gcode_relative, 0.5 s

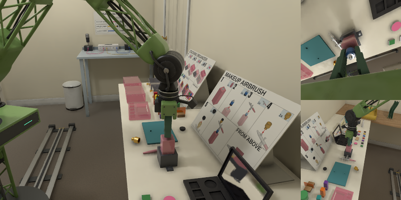R 902 8 113, 0 0 -100, 22 -98 0, 24. Base. Camera 1017 -664 515, -24 90 -37, 97 25 0

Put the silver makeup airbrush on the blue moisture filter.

G91 G1 X-0.1 Y0.1 Z9.0 A-0.9 B-0.7 C3.0 S33.9
